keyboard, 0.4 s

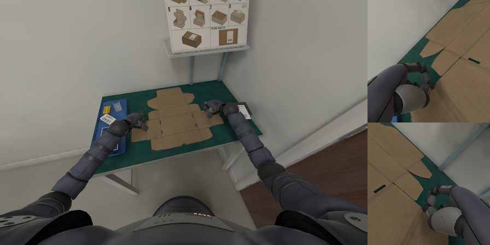R 164 598 554, -8 96 25, -37 -26 89, 0, tips 33 78 94, 29 110 121, 5 40 64, -10 38 59, -22 37 55. L -258 596 447, 0 97 23, -3 23 -97, 0, tips 32 -78 94, 29 -110 121, 6 -40 64, -10 -38 58, -22 -37 55. Base. Head 0 52. Camera 1368, 0 79 62, 100 0 0

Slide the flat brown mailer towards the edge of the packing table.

R> d2 f29 w11 k1 l1 L> d4 f29 w4 q1 l1
